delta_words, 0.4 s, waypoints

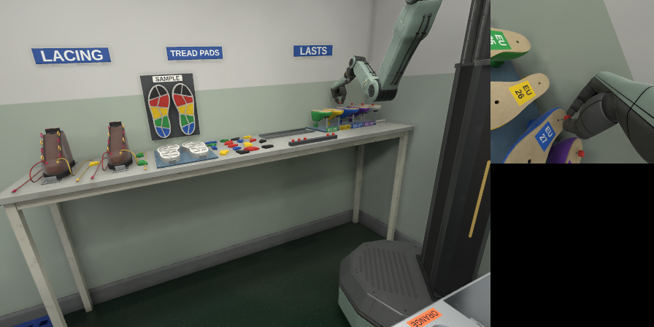R 602 139 1610, 26 93 27, -63 -5 78, 0, tips 20 42 149, 22 69 151, 8 53 82, -13 49 73. Base. Camera 1111, -2 31 95, 100 7 0

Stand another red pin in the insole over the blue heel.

R right 1 down 4 away 1 tipaway 1t501506498i501495499m500500500r500500500 B500500500
